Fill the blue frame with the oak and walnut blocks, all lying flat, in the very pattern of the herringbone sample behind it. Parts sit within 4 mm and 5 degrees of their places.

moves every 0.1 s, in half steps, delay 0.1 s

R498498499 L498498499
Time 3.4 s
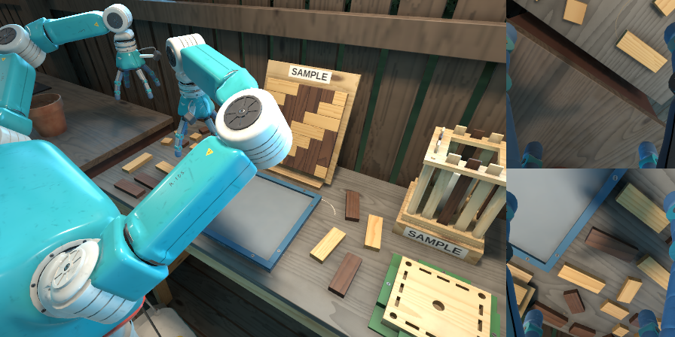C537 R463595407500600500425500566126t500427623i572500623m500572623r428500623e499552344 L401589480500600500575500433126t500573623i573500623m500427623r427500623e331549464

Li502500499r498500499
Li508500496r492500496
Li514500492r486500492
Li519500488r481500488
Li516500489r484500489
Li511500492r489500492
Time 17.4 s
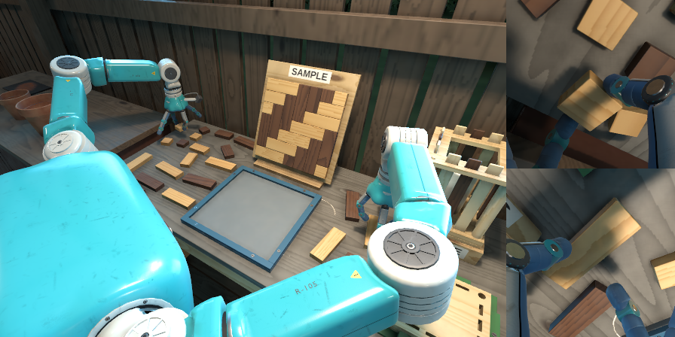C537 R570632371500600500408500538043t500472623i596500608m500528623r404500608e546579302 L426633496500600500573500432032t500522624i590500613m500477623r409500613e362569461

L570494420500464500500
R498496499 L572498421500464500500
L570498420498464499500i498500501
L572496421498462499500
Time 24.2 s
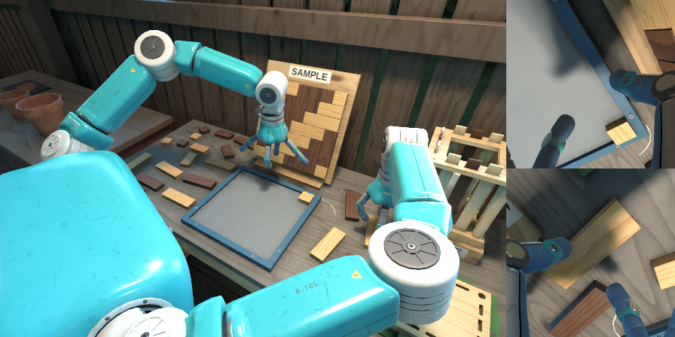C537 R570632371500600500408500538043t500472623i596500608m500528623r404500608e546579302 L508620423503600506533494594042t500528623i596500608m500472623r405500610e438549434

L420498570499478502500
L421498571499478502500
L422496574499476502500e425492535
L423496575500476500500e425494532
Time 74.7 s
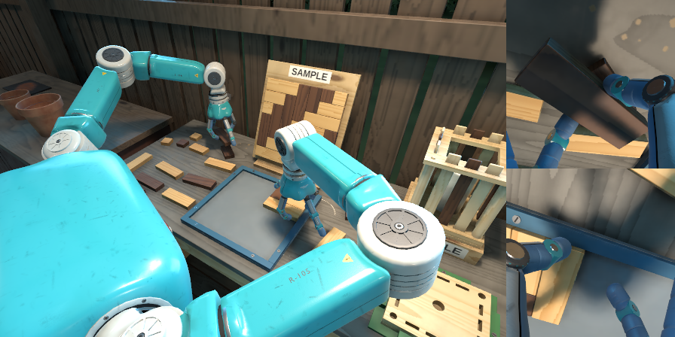C537 R523631377508600505412509453043t500471623i592500612m500528623r404500608e543575307 L467631473503600497588499547032t500522624i589500614m500477623r412500615e396565464

R528498454498536503500 L515496407502534501500
R528498454498538503500 L526498410502534501500
R528498454499538502500 L532498412502534501500
R527498453500536503500 L538496414500536500500
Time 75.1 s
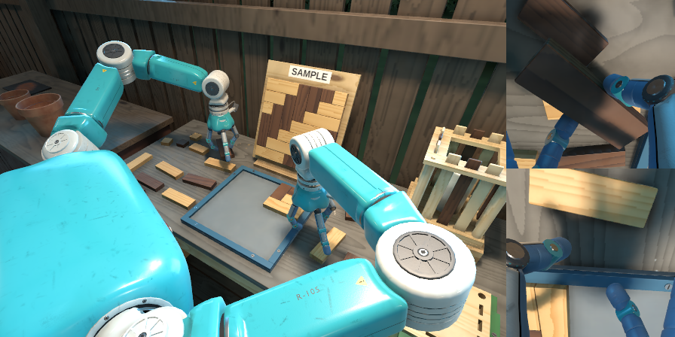C537 R530631367507600502402507480043t500471623i592500612m500528623r404500608e546575298 L471631453501600498597499523032t500522624i589500614m500477623r412500615e399561463

R526496454500536503500 L542496417500536500500
R527496455500538503500 L546498420500536500500e566492476
R530498455500538503500e501492454 L549498422500536500500
R528502454499538504500 L552496424502536501500
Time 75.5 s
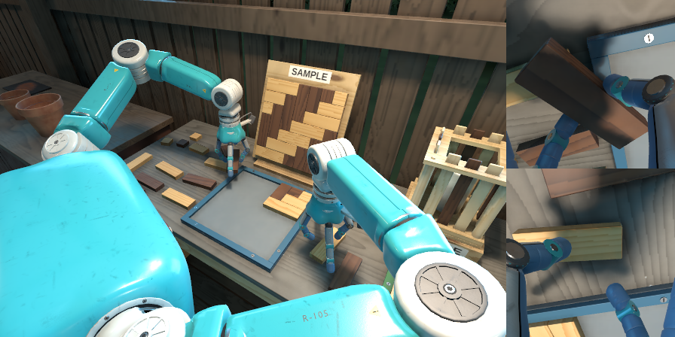C537 R536631358505600500400505508043t500471623i592500612m500528623r404500608e547575287 L481631435500600498600500495032t500522624i589500614m500477623r412500615e412560459

R526504454500538503500 L557496425501538498500
R527508455500536503500 L558500431501538498500
R525510459500536503500 L556506437501538498500
R520510465500538503500 L549508446501538498500
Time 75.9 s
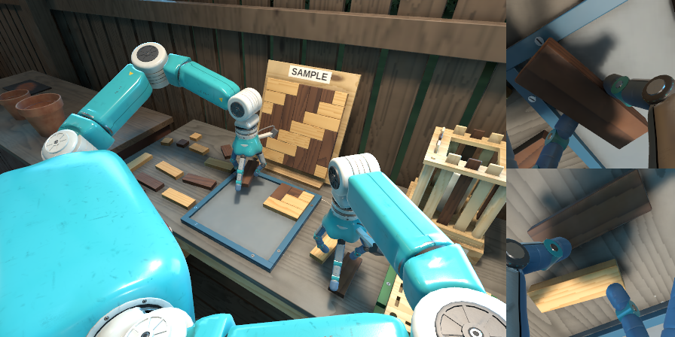C537 R543633348502600499407502536043t500471623i592500612m500528623r404500608e547575276 L494632419500600499594500467032t500522624i589500614m500477623r412500615e428560451

R515508472502538501500 L539504459501538498500
R510504483502528501500 L523500475500530500500
R503500492502514501500 L508498489500514500500
hold
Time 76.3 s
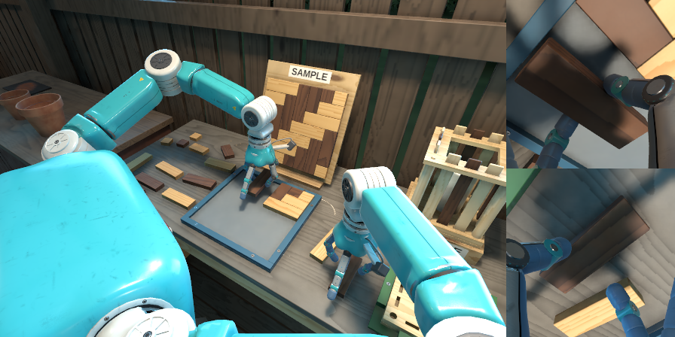C537 R546635343500600500418500557043t500471623i592500612m500528623r404500608e547576270 L501633411500600499583500445032t500522624i589500614m500477623r412500615e438564445

R497496500
hold
hold
L498518499
L497536500500502500500
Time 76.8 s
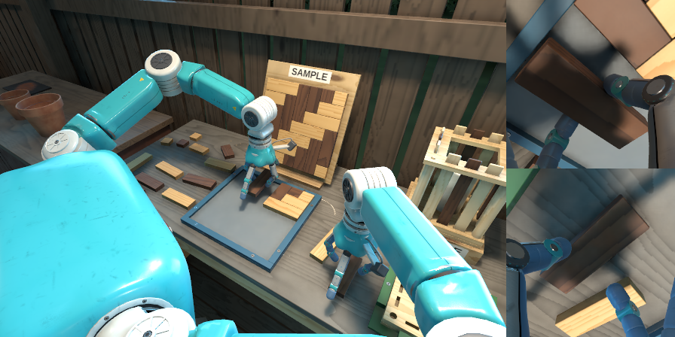C537 R546635343500600500418500558043t500471623i592500612m500528623r404500608e547576270 L501633411500600499583499445032t500522624i589500614m500477623r412500615e439564445

L499534502
L502518504
L500508503
L499504502m500504499
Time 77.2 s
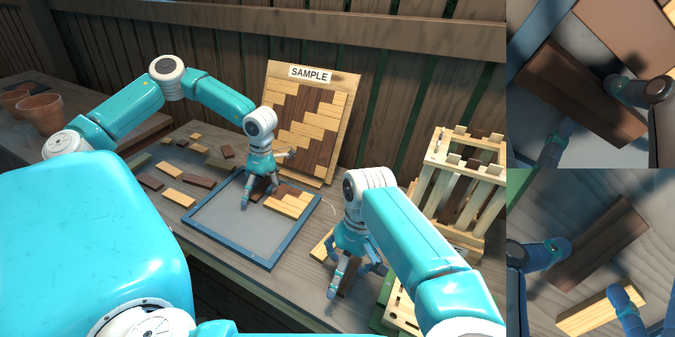C537 R546635343500600500418500557043t500471623i592500612m500528623r404500608e547576270 L502640412500600499583500444032t500522624i589500614m500477623r412500615e440567445

L498502499t500499500m500501500
Lt500501500m500499500
Lt500503500m500498500
Lt500504500m500497500
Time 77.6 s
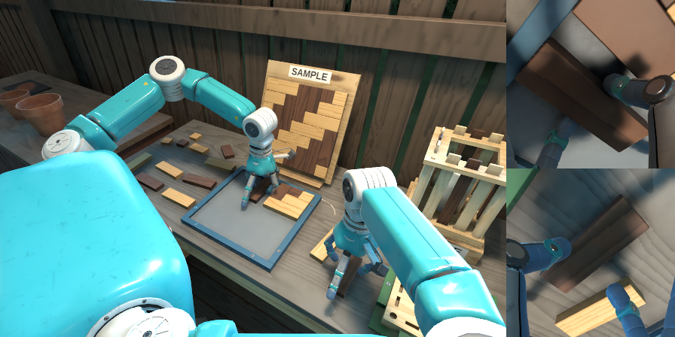C537 R546635343500600500418500557043t500471623i592500612m500528623r404500608e547576270 L502641412500600499583500444034t500523624i589500614m500476624r412500615e440568446

Lt500505500m500496500
L498496499i503500498r497500498
Li505500496r495500496
Li506500496r494500495
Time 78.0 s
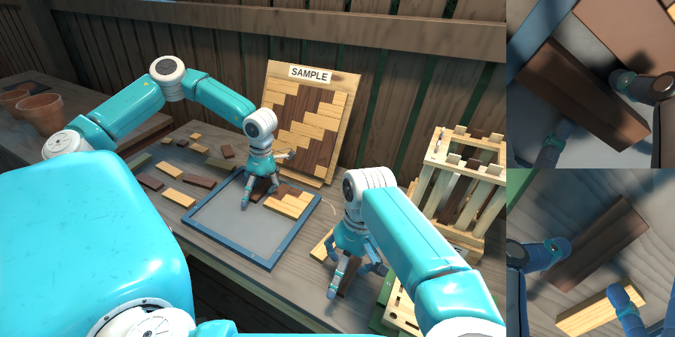C537 R546635343500600500418500557043t500471623i592500612m500528623r404500608e547576270 L502641412500600499583500444042t500528624i590500613m500472624r410500614e440568446

Li505500496r495500496
L498496499500500497500r496500497
L497490500494500488500e481490513
L496484499487500481500
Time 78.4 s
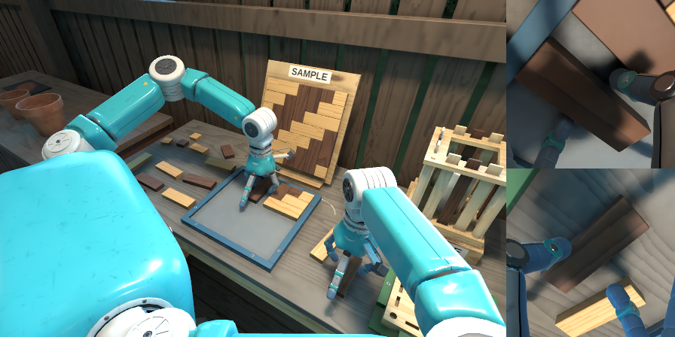C537 R546635343500600500418500557043t500471623i592500612m500528623r404500608e547576270 L502641412502600499583498444043t500528624i595500609m500471624r404500609e440568446

L497486498486500478500
R498500499 L504490495487500481500
R500518500 L515492489491500489500
R500536500t500504500m500496500 L524496483
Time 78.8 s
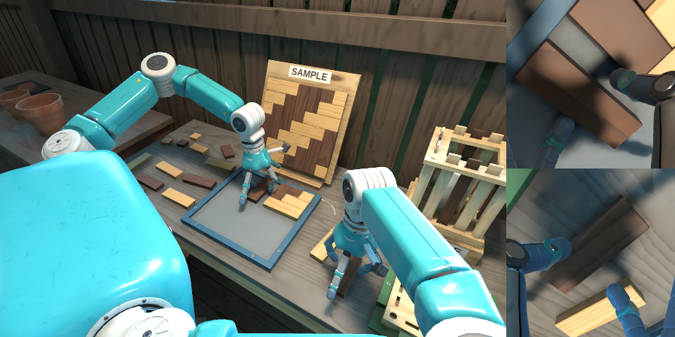C537 R546636343500600500418500557043t500471623i592500612m500528623r404500608e547577270 L503638411517598488581479445043t500528624i596500609m500471624r404500609e433567451

R500536497m500495500 L521498485
R498524499t500504500m500495500 L511498491
R497510500500500500500t500504500m500495500 L504496495
Rt500504500m500495500
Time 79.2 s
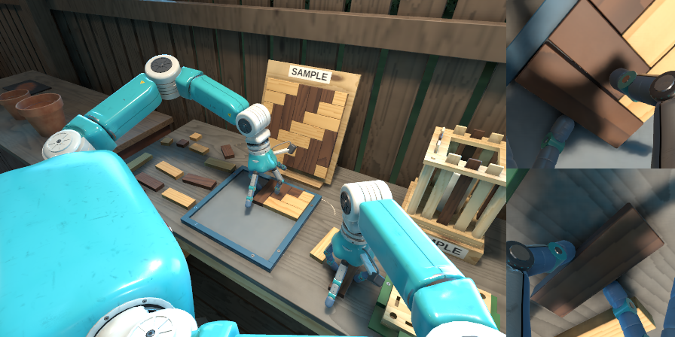C537 R546642343500600500418500557035t500475623i592500612m500523623r404500608e547579270 L506638408517598488581479445044t500528624i596500609m500471624r404500609e436568449

Rt500501500m500499500
Rt500502499i503500498m500495498r501500501
R498494499i501500499r502500502 L498496499
R498478499t500504499m500494498 L496484502505500506500
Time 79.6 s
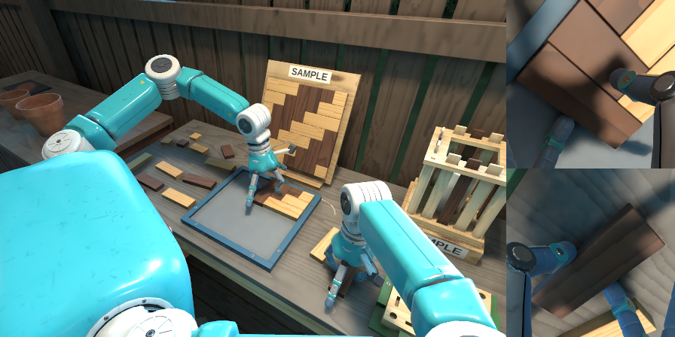C537 R546642343500600500418500558033t500476623i593500611m500522623r405500609e548579270 L507638408517598488581479445044t500528624i596500609m500471624r404500609e436568449

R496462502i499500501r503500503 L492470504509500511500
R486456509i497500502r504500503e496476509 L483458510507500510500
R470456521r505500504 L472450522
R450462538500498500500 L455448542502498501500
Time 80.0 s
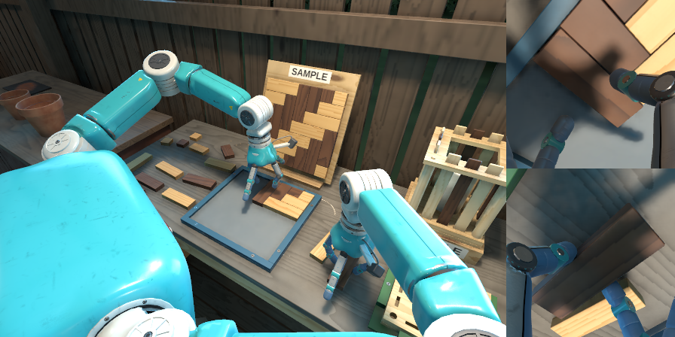C537 R544636344500600500418500558032t500477623i591500613m500522623r408500612e547576271 L504632410511599493582487445044t500528624i596500609m500471624r404500609e436565447

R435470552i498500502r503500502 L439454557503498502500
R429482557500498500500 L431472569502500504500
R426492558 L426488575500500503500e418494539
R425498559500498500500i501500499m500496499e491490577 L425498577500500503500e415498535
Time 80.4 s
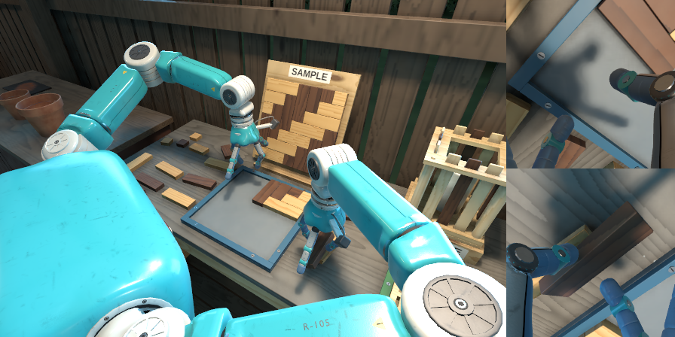C537 R530631356500600500417500556027t500479623i590500614m500519622r412500615e547574283 L491624424509599494583489445044t500528624i596500609m500471624r404500609e422561455

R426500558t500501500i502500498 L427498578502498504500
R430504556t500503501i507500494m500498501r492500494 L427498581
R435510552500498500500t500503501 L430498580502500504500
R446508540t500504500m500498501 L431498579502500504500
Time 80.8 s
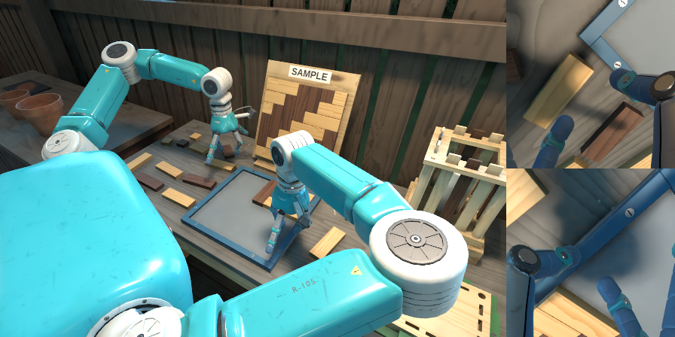C537 R514632368500600500417500556022t500481623i590500614m500516622r409500612e544573300 L475624442507600495584491446044t500528624i596500609m500471624r404500609e403561462

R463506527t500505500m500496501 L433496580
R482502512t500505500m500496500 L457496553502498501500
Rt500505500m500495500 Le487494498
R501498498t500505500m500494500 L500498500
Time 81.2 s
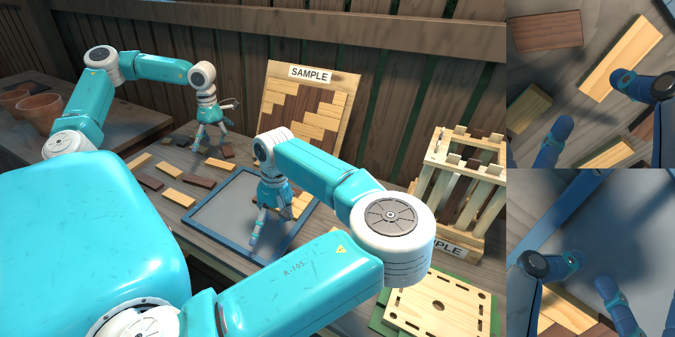C537 R507633374500600500417500555013t500487623i594500610m500513623r404500609e542574309 L463624456506600496584493446044t500528624i596500609m500471624r404500609e388564464

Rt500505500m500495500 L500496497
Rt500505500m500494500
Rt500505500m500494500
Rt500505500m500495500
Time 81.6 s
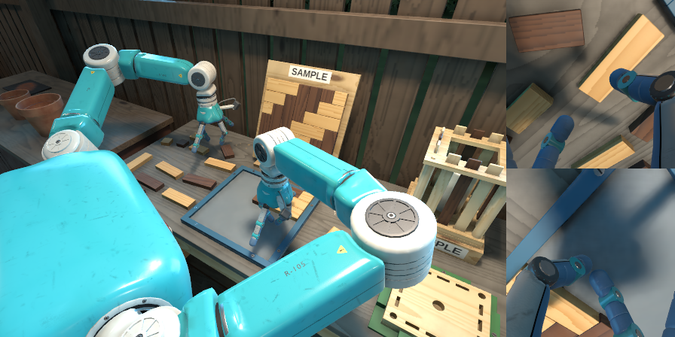C537 R508633374500600500417500555001t500493623i595500610m500507624r404500609e542574309 L463624455506600496584493446044t500528624i596500609m500471624r404500609e388563464

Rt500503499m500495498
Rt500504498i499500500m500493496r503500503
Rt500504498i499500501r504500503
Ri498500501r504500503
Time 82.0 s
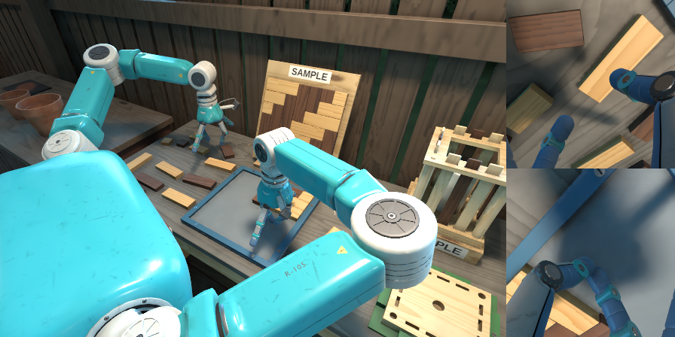C537 R508633374500600500417500555000t500495623i593500612m500505624r406500610e542574309 L464624455506600497584493446044t500528624i596500609m500471624r404500609e389563464

Rm500494497r503500502
Ri499500500r503500503
R505492494t500501499i501500499m500497498r502500502
R512484484t500490500i502500498m500509500r499500499
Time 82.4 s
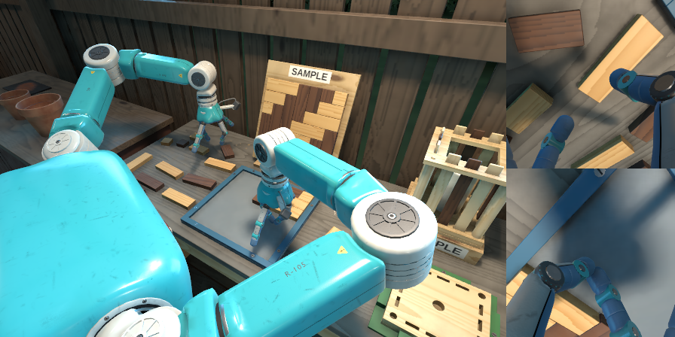C537 R508633373500600500417500555000t500495624i591500612m500505624r409500613e542574309 L464624455506600497584493446044t500528624i596500609m500471624r404500609e389563464

R523476472t500477501i504500497m500521500r495500496
R532472462t500479500m500523500r494500495
R535470459
R536470457i502500499
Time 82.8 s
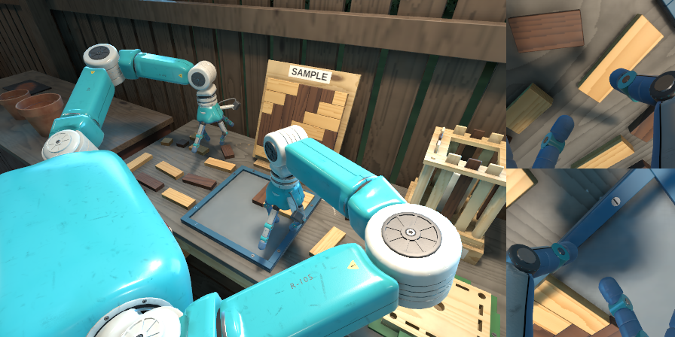C537 R514628367500600500417500555034t500475624i595500609m500522623r405500610e544572302 L464624455506600497584493446044t500528624i596500609m500471624r404500609e389563464

R535468459500498500500
R535468459
R535468459
R534470460e499484450
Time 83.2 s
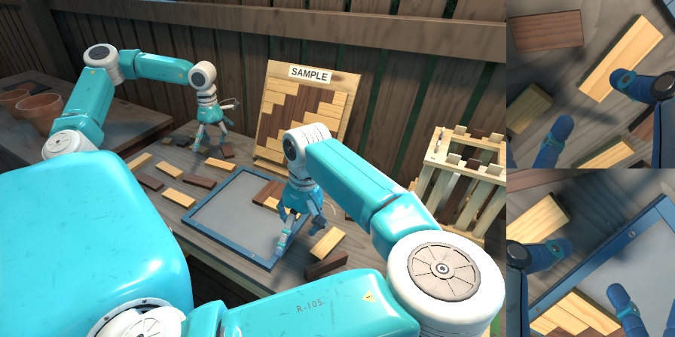C537 R522622358500600500416500554043t500472624i596500609m500528623r404500609e545570290 L464624455506600496584493446044t500528624i596500609m500471624r404500609e389563464

R529474467
R520480475
R511488485
R505494494
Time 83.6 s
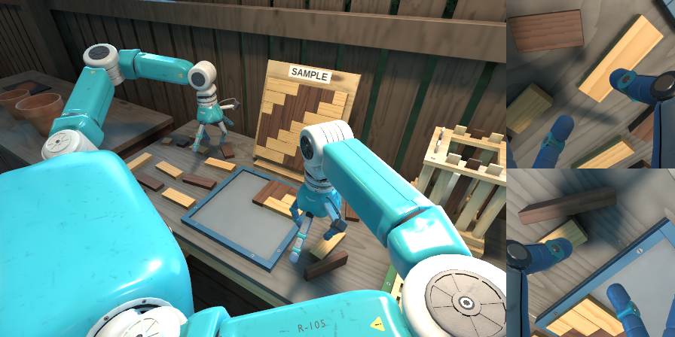C537 R528618352500600500416500554043t500472624i595500609m500528623r404500609e545568281 L464624455506600497584493446044t500528624i596500609m500471624r404500609e389563464

hold
hold
R504498495
R535498471
R570498444500498500500
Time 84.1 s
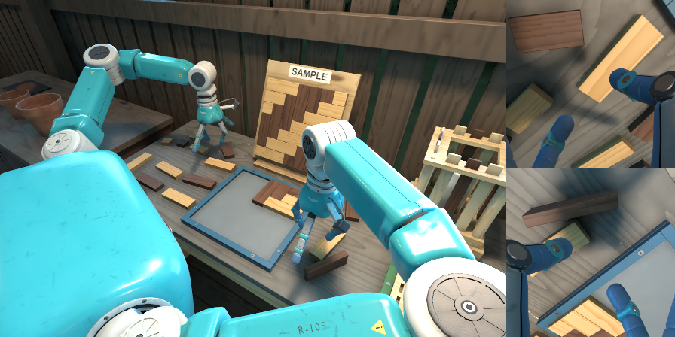C537 R529617351500600500416500554043t500472624i595500609m500528623r404500609e545568280 L463624455506600497584493446044t500528624i596500609m500471624r404500609e389563464

R585498430
R580496434
R548496461 L497498500
R515498486
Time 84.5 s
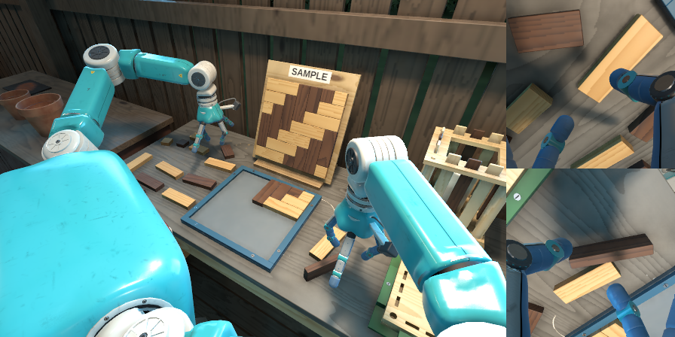C537 R547617337500600500416500554043t500472624i595500609m500528623r404500609e544571264 L464624455506600497584493446044t500528624i596500609m500471624r404500609e389563464

hold
hold
R476496517
R450496538501498498500e504490535
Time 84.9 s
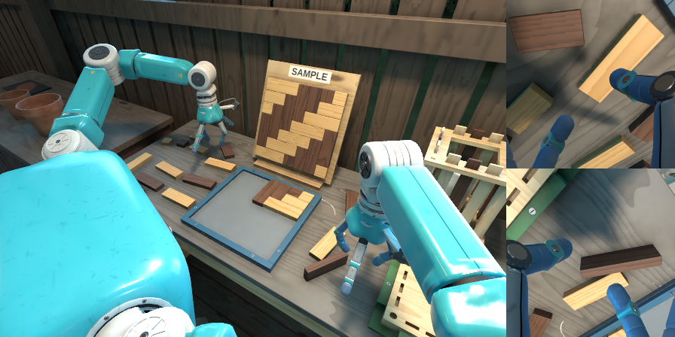C537 R548618337500600500416500554043t500472624i595500609m500528623r404500609e544571264 L463624455506600497584493446044t500528624i596500609m500471624r404500609e388563464

R430496556e505486555
R417498564e505488572
R412498567e503490581
R411496569e497490589
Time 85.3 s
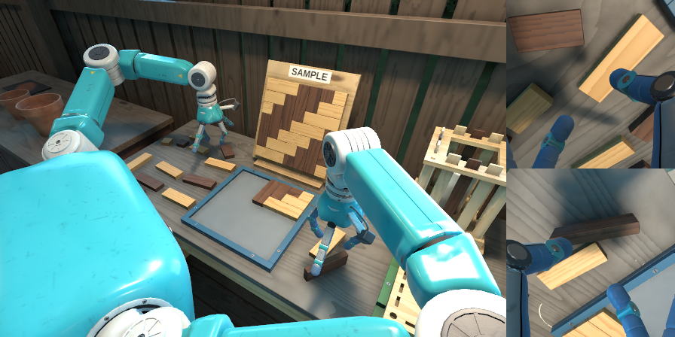C537 R534618347501600500415501553043t500472624i595500609m500528623r404500609e545568275 L463624455506600497584493446044t500528624i596500609m500471624r404500609e388563464

R414496564e491490587
R422498560e487490579
R438498549e485490565
R454498533502498501500
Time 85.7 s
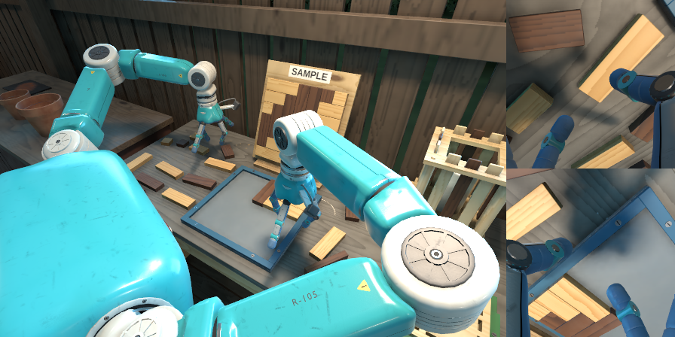C537 R515617362501600500415500553043t500472624i595500609m500528623r404500609e543566294 L463624455506600497584493446044t500528624i596500609m500471624r404500609e388563464

R476496517
R492496504
hold
hold
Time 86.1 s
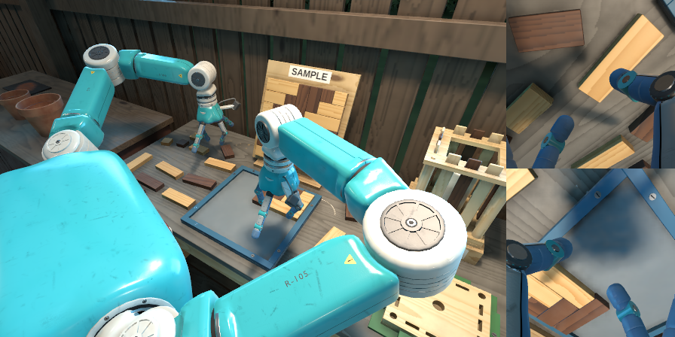C537 R509617367500600501415500552043t500472624i595500609m500528623r404500609e542565301 L463624455506600497584493446044t500528624i596500609m500471624r404500609e388563464

hold
R521500481500516500500
R545504461500534500500
R565514444500538500500
R575526433500538500500
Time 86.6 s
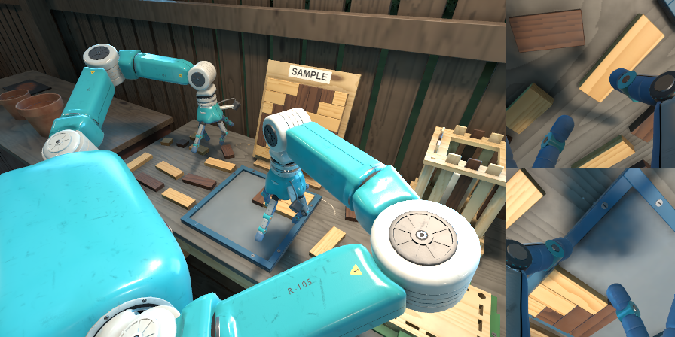C537 R514618363500600501422500562043t500472624i595500609m500529623r404500609e543566295 L463624456506600497584493446044t500528624i596500609m500471624r404500609e388563464

R578538433500538500500
R573544437500538500500e505518425
R555538451500540500500
R535528469500536500500
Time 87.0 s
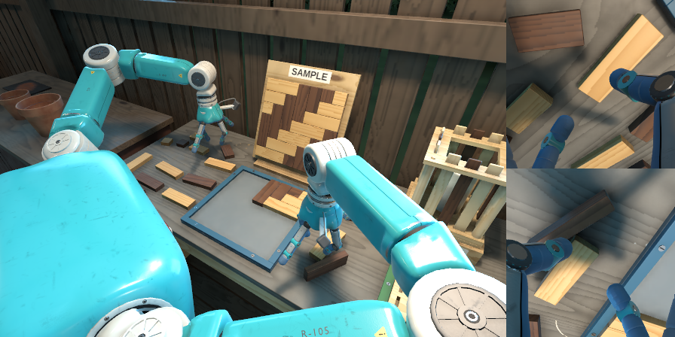C537 R531626349500600501443499582043t500472624i595500609m500529623r404500609e546570277 L463624455506600497584493446044t500528624i596500609m500471624r404500609e388563464

R516514484498522499500
hold
R498498499
hold
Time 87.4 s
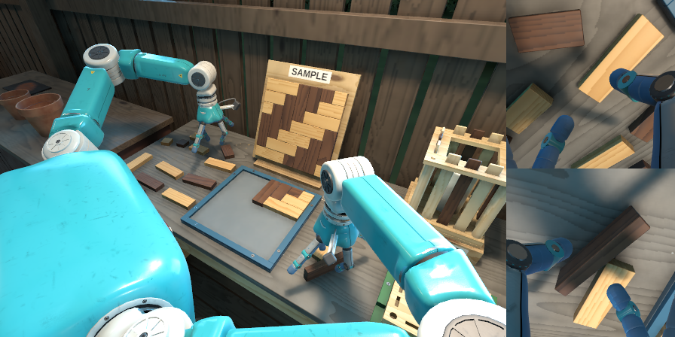C537 R536630344500600500459500591043t500472624i595500609m500529623r404500609e546572272 L463624455506600497584493446044t500528624i596500609m500471624r404500609e388563464

hold
hold
R500514500
R500532500
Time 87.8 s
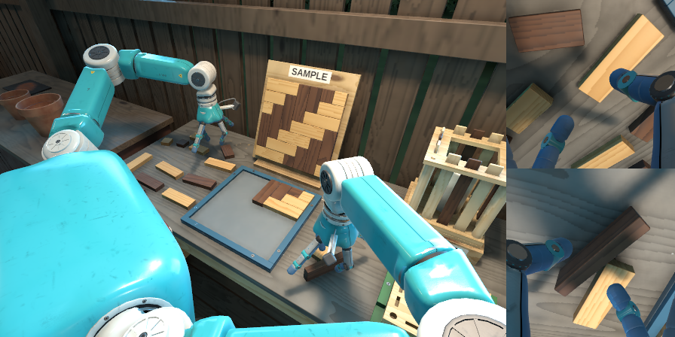C537 R536631345500600500458500591043t500472624i595500609m500529623r404500609e546572272 L463624455506600497584493446044t500528624i596500609m500471624r404500609e388563464

R500532500
R500522497
R500508493
R503500490
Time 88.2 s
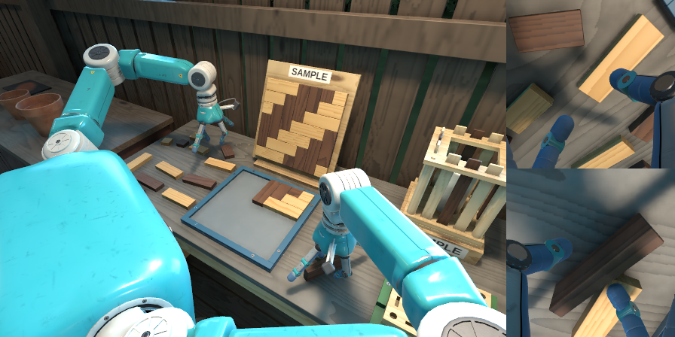C537 R536638344500600500458500591043t500472624i595500609m500529623r404500609e547575273 L463624455506600497584493446044t500528624i596500609m500471624r404500609e388563464

R505494486
R504490484
R507490480
R508490479
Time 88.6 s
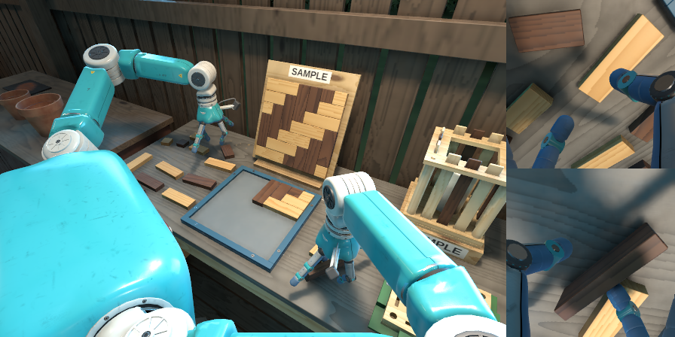C537 R538636341500600500458500591043t500472624i595500609m500529623r404500609e546575268 L463624455506600497584493446044t500528624i596500609m500471624r404500609e388563464

R504488488
R499484502
R495480506
R495482506
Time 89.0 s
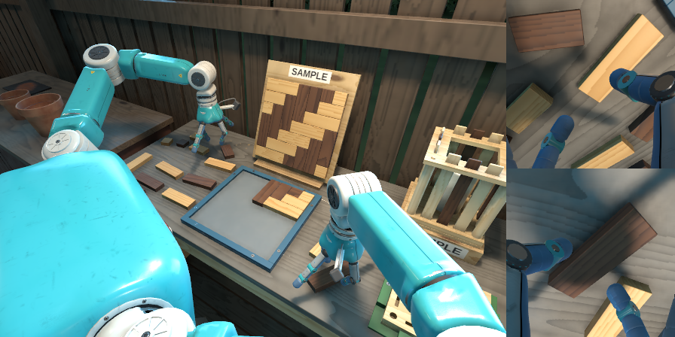C537 R538634340500600500458500591043t500472624i595500609m500529623r404500609e546574267 L463624456506600497584493446044t500528624i596500609m500471624r404500609e388563464

R498488503
hold
hold
hold
R494514505502498501500
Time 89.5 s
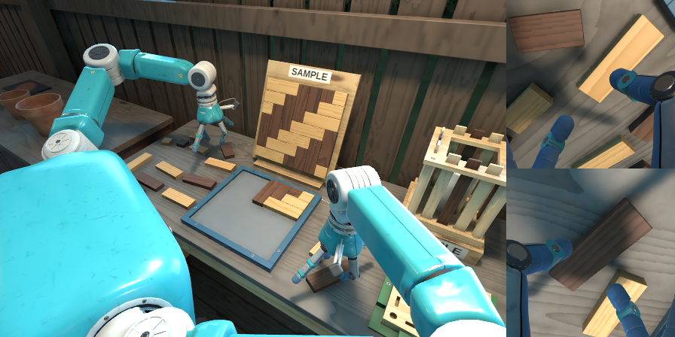C537 R538633341500600500458500591043t500472624i595500609m500529623r404500609e546573268 L463624455506600497584493446044t500528624i596500609m500471624r404500609e388563464

R492528511
R495532506
R497530500t500505500m500495500e502506504
R498526499t500506500m500494500
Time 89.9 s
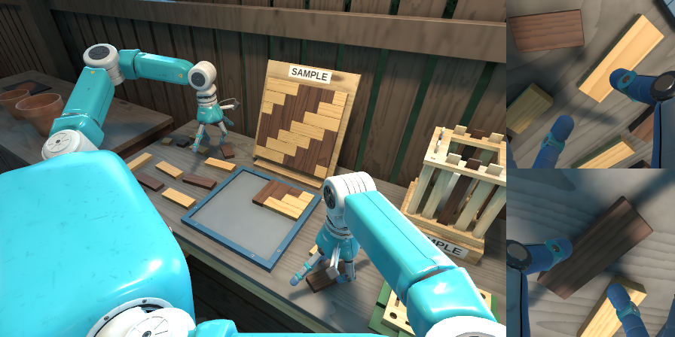C537 R537638342499600501457499590043t500472624i595500609m500529623r404500609e547576270 L463624456506600497584493446044t500528624i596500609m500471624r404500609e388563464

R498518499t500506500
R498510499m500494500
Rt500502499m500497499
Rt500504498i499500501m500495498r501500501
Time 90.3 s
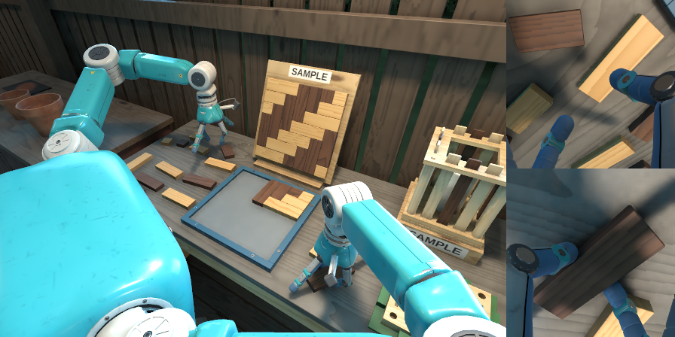C537 R537642342500600501457499590033t500478624i595500609m500524624r404500609e547577270 L463624455506600497584493446044t500528624i596500609m500471624r404500609e388563464

Rt500505498i498500502m500494497r503500502
Rm500494498r503500503
Ri498500502
R498488499r504500503 L489498512
R500470500i498500501r503500502 L475498534502500501500
R493456507501494498500 L460502560500500503500
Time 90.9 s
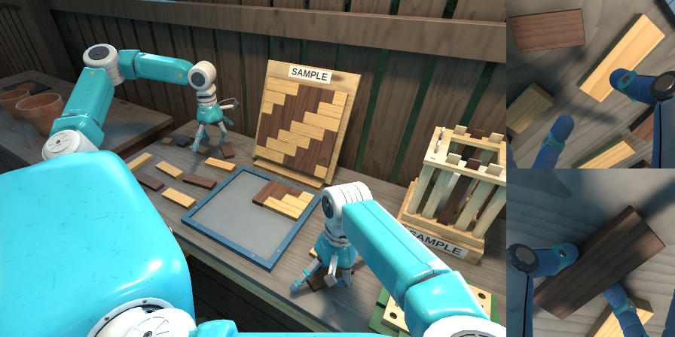C537 R537642342499600501457499591032t500478623i593500611m500524623r407500612e547577270 L463624456506600497584494446044t500528624i596500609m500471624r404500609e388563464

R479452519500482500500r502500502 L447508577500498503500
R462458539500472500500i497500502 L440514587
R442466559500470500500 L439520592503500502500
R431478571500470500500r499500499 L441524588502500504500e471510499
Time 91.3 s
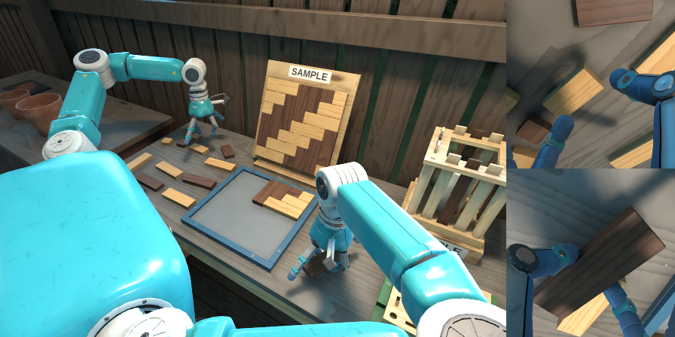C537 R533633347500600501447499585032t500478623i591500613m500524623r410500614e547573275 L452627472504600497585495447044t500528624i596500609m500471624r404500609e378567465

R428490576500472500500 L445524583502500504500
R430500573500472500500e487496597 L452522569
R432506570501470498500 L464524550503498502500
R441510558501470498500 L479518529
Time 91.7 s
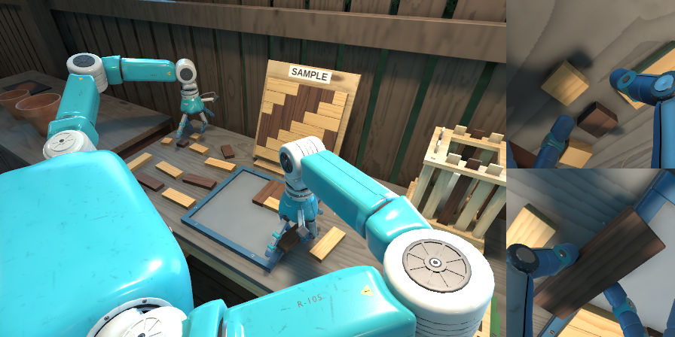C537 R518631363499600500430499571032t500478623i589500614m500524623r412500615e545572295 L440632491501600499585498447044t500528624i596500609m500471624r404500609e372569464

R456508544500472500500 L492506511
R473504527500480500500
R487500511502490501500 L500496497
hold
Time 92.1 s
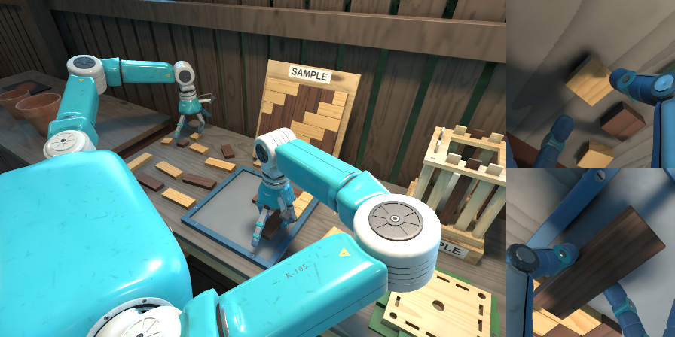C537 R508633373500600500417500555032t500478623i588500614m500524623r412500615e542574309 L437635495501600500585499448044t500528624i596500609m500471624r404500609e372570465

hold
hold
R498514499
R501530498500500497500
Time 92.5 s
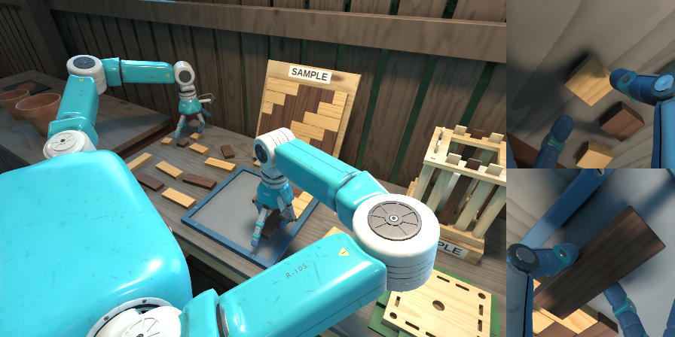C537 R507633373499600501416499554032t500478623i588500614m500524623r412500615e542574309 L437635495501600500585499448044t500528624i596500609m500471624r404500609e372570465

R503528500
R503518502
R502510501505500496500
R500504500509500494500t500503499m500495498
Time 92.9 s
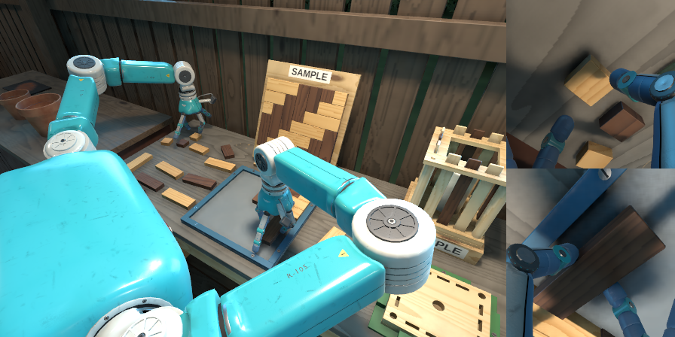C537 R508639374500600501416500554032t500478623i588500614m500524623r412500615e542577310 L437635495501600500585499448044t500528624i596500609m500471624r404500609e372570465

R498500499t500501500m500498500r499500499
Rt500499500m500501500r499500500
Rt500498500m500502500
Rt500497500m500504500r499500499
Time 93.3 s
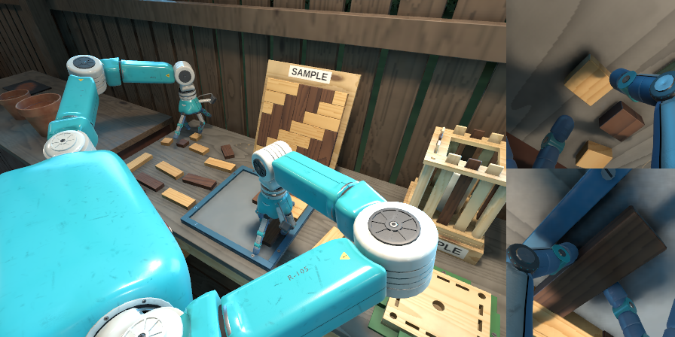C537 R508640374503600505416500554034t500477624i588500614m500524624r413500616e543577309 L437635495501600500585499448044t500528624i596500609m500471624r404500609e372570465

Rt500496500m500505500
Rt500496500i504500497m500503500r496500497
Ri506500496r494500495
Ri506500495r493500495
